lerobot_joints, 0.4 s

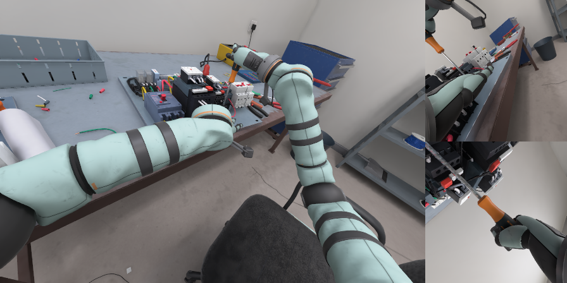R joints 69 59 7 97 68 -44 -68, 771 -346 229, 95 -29 5, 28 95 16, 0, tips 31 65 77, 15 33 53, 5 34 54. L joints 120 5 -67 60 64 -59 71, 621 -300 6, 10 -32 -94, -76 58 -28, 25, tips 47 -87 63, 22 -121 81, 3 -129 86. Torso joints 12. Base. Head -28 15. Camera 345 -45 316, 61 -45 -65, -41 -88 24
{"right_j1.pos": 68.6, "right_j2.pos": 59.3, "right_j3.pos": 7.2, "right_j4.pos": 97.4, "right_j5.pos": 68.0, "right_j6.pos": -43.9, "right_j7.pos": -67.9, "right_grip.pos": 0, "right_thumb_x.pos": 30.6, "right_thumb_y.pos": 65.3, "right_thumb_z.pos": 77.2, "right_index_x.pos": 14.7, "right_index_y.pos": 32.6, "right_index_z.pos": 52.5, "right_middle_x.pos": 5.3, "right_middle_y.pos": 34.0, "right_middle_z.pos": 53.7, "left_j1.pos": 120.2, "left_j2.pos": 4.7, "left_j3.pos": -67.1, "left_j4.pos": 60.1, "left_j5.pos": 64.4, "left_j6.pos": -59.1, "left_j7.pos": 71.4, "left_grip.pos": 31, "left_thumb_x.pos": 46.9, "left_thumb_y.pos": -87.0, "left_thumb_z.pos": 62.8, "left_index_x.pos": 22.2, "left_index_y.pos": -120.6, "left_index_z.pos": 81.2, "left_middle_x.pos": 3.2, "left_middle_y.pos": -128.7, "left_middle_z.pos": 86.1, "t1.pos": 11.6, "forward.pos": 0.0, "left.pos": 0.0, "turn_left.pos": 0.0, "pan.pos": -28.1, "tilt.pos": 15.0}

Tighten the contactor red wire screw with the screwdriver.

{"right_j1.pos": 67.5, "right_j2.pos": 70.1, "right_j3.pos": -3.6, "right_j4.pos": 99.0, "right_j5.pos": 55.5, "right_j6.pos": -33.2, "right_j7.pos": -51.2, "right_grip.pos": 0, "right_thumb_x.pos": 28.8, "right_thumb_y.pos": 69.4, "right_thumb_z.pos": 72.9, "right_index_x.pos": 15.9, "right_index_y.pos": 37.6, "right_index_z.pos": 46.5, "right_middle_x.pos": 6.1, "right_middle_y.pos": 38.1, "right_middle_z.pos": 49.4, "left_j1.pos": 120.2, "left_j2.pos": 4.7, "left_j3.pos": -67.1, "left_j4.pos": 59.8, "left_j5.pos": 64.5, "left_j6.pos": -59.0, "left_j7.pos": 71.2, "left_grip.pos": 31, "left_thumb_x.pos": 47.4, "left_thumb_y.pos": -87.1, "left_thumb_z.pos": 62.8, "left_index_x.pos": 22.1, "left_index_y.pos": -120.5, "left_index_z.pos": 80.8, "left_middle_x.pos": 3.2, "left_middle_y.pos": -128.9, "left_middle_z.pos": 85.9, "t1.pos": 11.7, "forward.pos": 0.0, "left.pos": -0.1, "turn_left.pos": 0.0, "pan.pos": -28.0, "tilt.pos": 15.1}
